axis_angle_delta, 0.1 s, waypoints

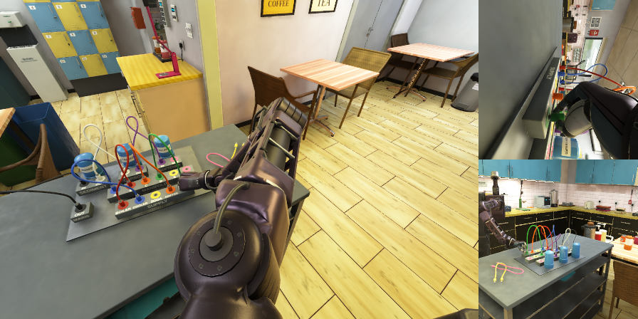R 292 -541 52, 50 -60 -62, 85 48 22, 0, tips 1 33 101, 13 50 105, 6 38 53, -9 36 47, -18 35 43. Base. Head -86 41. Camera 53 -83 591, 6 -75 -66, -100 -7 0

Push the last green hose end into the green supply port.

position: -0.1 -0.1 -0.3; rotation: 0.32 0.95 -0.03 0.3; gripper: 0.1; thumb: 1.2 2.0 -0.7; index: 0.4 -2.4 -1.1; middle: 0.0 0.0 0.0; ring: 0.0 0.0 0.0; little: 0.1 -0.1 0.1
base: 0.0 -0.1 0.0
head: 0.6 0.0
